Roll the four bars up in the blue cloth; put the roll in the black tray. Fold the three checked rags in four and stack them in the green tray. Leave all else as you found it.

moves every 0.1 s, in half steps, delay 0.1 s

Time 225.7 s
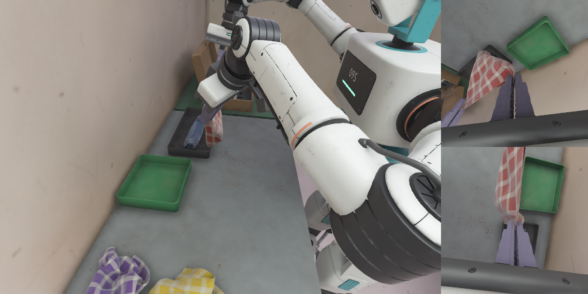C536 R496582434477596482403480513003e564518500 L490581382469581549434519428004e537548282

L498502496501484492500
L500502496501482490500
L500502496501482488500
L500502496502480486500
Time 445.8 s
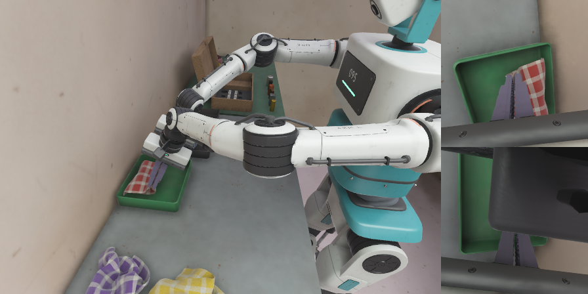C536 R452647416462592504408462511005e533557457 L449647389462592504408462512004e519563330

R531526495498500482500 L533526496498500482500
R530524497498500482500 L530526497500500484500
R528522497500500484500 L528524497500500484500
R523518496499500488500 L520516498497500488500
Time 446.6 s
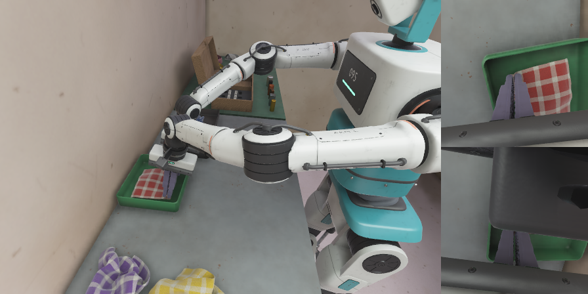C536 R463656415481598502403481512005e533563455 L460656388481598503403480512004e520568332

hold
R500500502500500500510 L500500500500500500510
R500500502500500500512 L500500500500500500514
R502498500 L502498500
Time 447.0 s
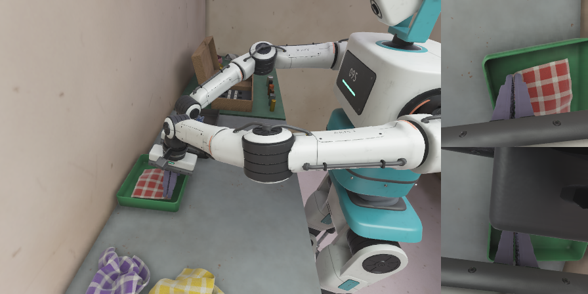C536 R463656415481598502403481512005e533563455 L460656388481598502403481512004e520568332

R504494500 L502494500
R504480500 L504482498
R506468499 L508468499
R510454497 L510454499
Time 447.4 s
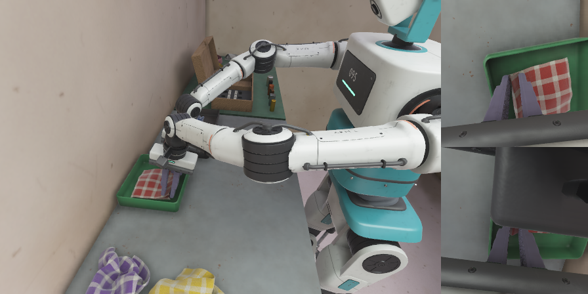C536 R464654415481598502403481512017e533561456 L460654388481598502403481512018e519567331

R512444497500500500507 L512444499500500500506
R518436500 L518438498
R525434497500500500506e506448523 L525434497500500500506
R524440499e506452519 L525442497
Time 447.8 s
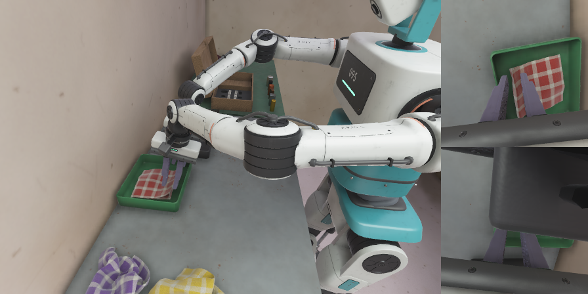C536 R466642415481598502403481512024e533553461 L463642388481598503403480512024e519560326

R520454498e505466513 L520454498
R510476497e503482506 L510474499
R504494500
hold
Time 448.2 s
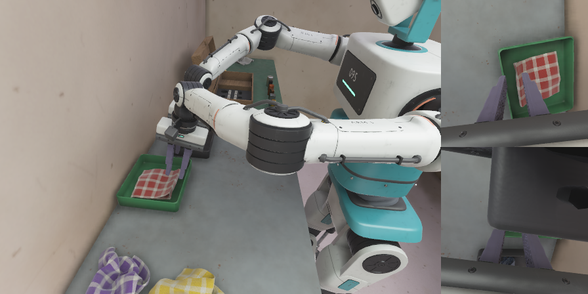C536 R471632414480598502403480512030e534545464 L467632387480598502403480512030e519554322

hold
R511494505496500498500 L503500494498502498503
R525488513492498497500 L504500484498504498504
R540480525486498496500 L505498472500506498500
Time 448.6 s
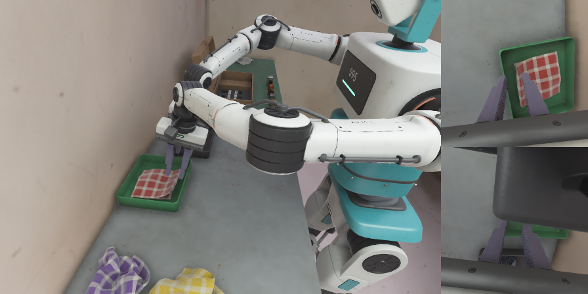C536 R472632415481598501402481512030e535545465 L468632387481598502403481513030e519554322

R555476530481498494500 L508496461498508498505
R562470535475498493500 L512494449498510498500
R566470536473498493500e551492602 L513494437498512496500
R559474533472498495500e554500593 L516494425496514496500
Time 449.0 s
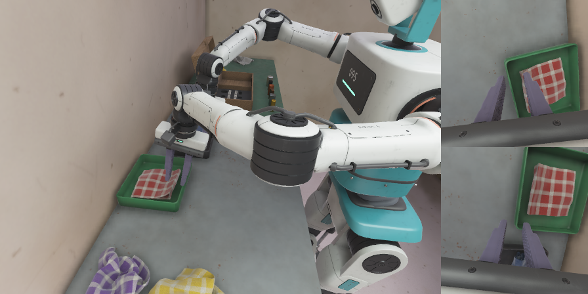C536 R482627421485598487402486513030e541542484 L469632378483598502403483519035e521553314

R549480528472498495503e553510580 L517494419496516496504
R540486523472498495500e551522570 L518494411497516494500
R530488519472496497506 L518492407497516494500
R526490517470496497500 L521492404497518494500
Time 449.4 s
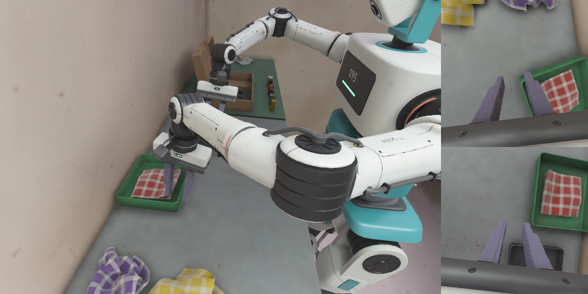C536 R493622427487594467401492514033e553543502 L473630361486599502406486530039e526552299

R527490515466498498503 L521492402497520494503
R525492515464498500500 L521492400497520494500
R523492515464498500503 L521492402497518494500e542490446
R523494515464496500500 L521492404497518492500e544490451
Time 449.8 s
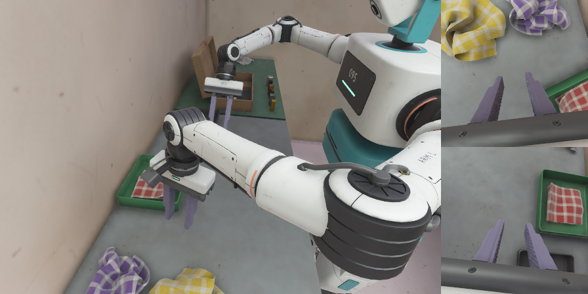C536 R499620431489583445401496513039e565552514 L477628340491600502410491544042e535552284

R521494512464496500503 L519490405497518494504
R517494512466498500500 L518492409497518494500
R515494510470498501500 L517494415497516494500
R513496509474498501500 L515494423498514496500
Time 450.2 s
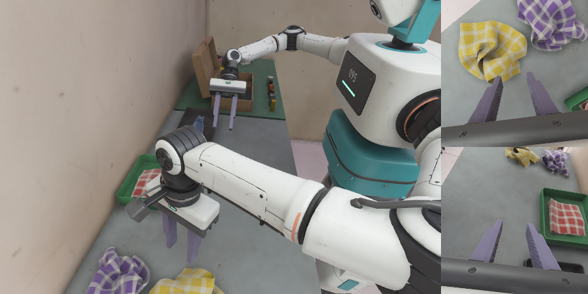C536 R503618434490565425401499512045e575561520 L482626319496600501417496556046e545551274

R509496507478500502505 L513494433498514496503
R508498503484500500500 L512496443498512496500
R504498502490500501500e508502503 L509496455498508496500
R502500502 L508498469498504498500
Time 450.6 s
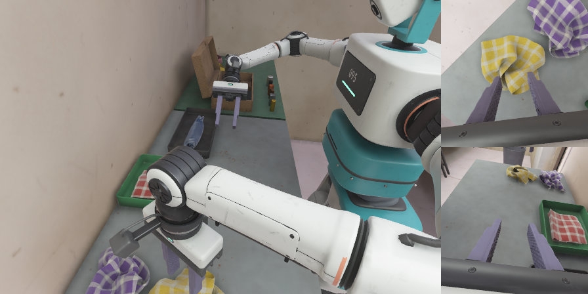C536 R506617435490552415401500511050e579566522 L485625304499600500423499564049e552552268

L504500480500504498500
L503500490
L500500496500500500500
L500500500
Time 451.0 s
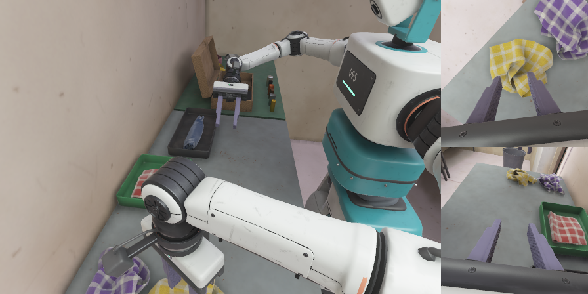C536 R506617435490550414401500511050e580565522 L486625299500600501425500566049e554552267

hold
L500502500
L499514492500502500500
L498530484500504500500
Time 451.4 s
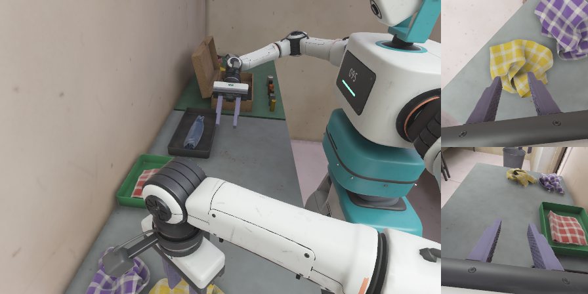C536 R506617435490550414401500511050e580565522 L486625299500600500425500566049e554552267

L497552472500504500500
L498568462500506500500
L499574458500508500500
L498572460500508502500
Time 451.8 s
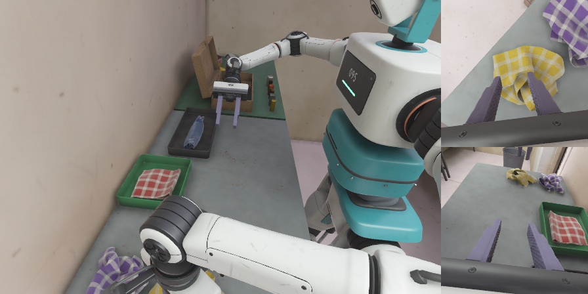C536 R506617435490550414401500511050e580565522 L485637292501600500428500569049e554556266

L498556468500506502500
L498538478500504500500
L499520490
hold
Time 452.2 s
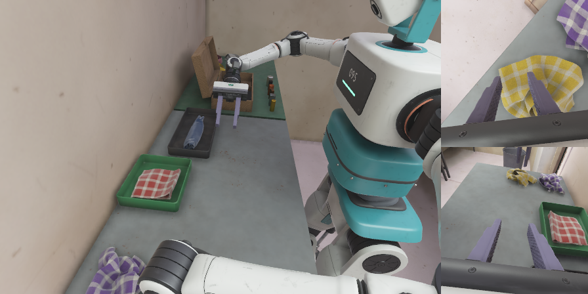C536 R506617435490550414401500511050e580565522 L485648286501600501431500572049e554559266

hold
hold
L498504500498494502500
L494510497498486500500
L494518497500480500500
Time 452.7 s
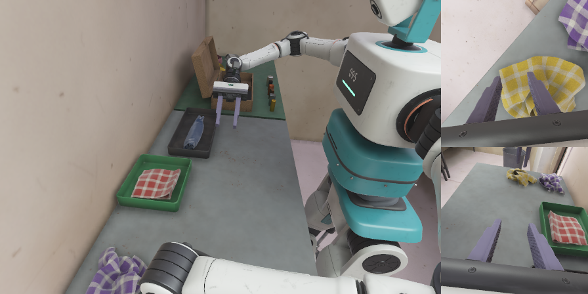C536 R506617435490550414401500511050e580565522 L485649286500600500430500571049e554560266

L492524499502476500500
L494526497500476500500
L494524497500482500500e491498507
L498520500500490500500e493498505
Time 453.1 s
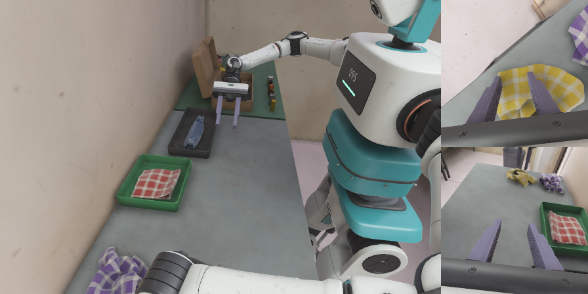C536 R506617435490550414401500511050e580565522 L484654285500600500419500558049e552561268

L498516500
L500516500
L500516500
L500514500
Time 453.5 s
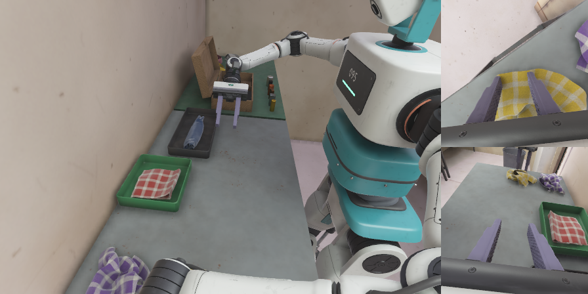C536 R506617435490550414401500511050e580565522 L483658285500600500416500555049e551562269

L500512500
hold
hold
hold
